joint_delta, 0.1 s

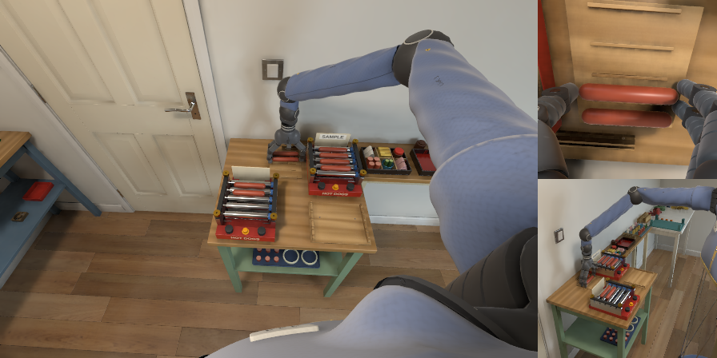R joints 85 36 -119 73 -59 5 60, 868 -371 28, 0 0 -100, 36 93 0, 126, tips 0 -75 177, 15 74 178, -15 73 178. Torso joints 880. Base. Head -19 51. Camera 131 -32 870, 59 -20 -78, -33 -94 0

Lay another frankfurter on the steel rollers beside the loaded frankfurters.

R500500500500500500500496t500504500i500497500m500497500 B500500500
